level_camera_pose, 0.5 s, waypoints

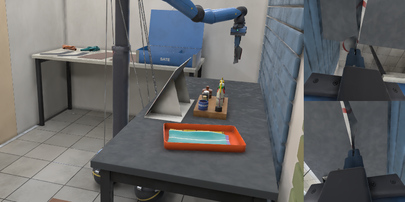R 586 261 2210, 0 100 0, 95 0 -32, 2. L 643 259 2388, 0 100 0, -95 0 31, 2. Base. Camera 568, 1 29 96, 100 -4 0
R646565802500600500595500468002 L661565847500600500405500531002 B500500500

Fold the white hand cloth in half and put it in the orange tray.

R638568804499600500592500460002 L657568847500600500408500540000
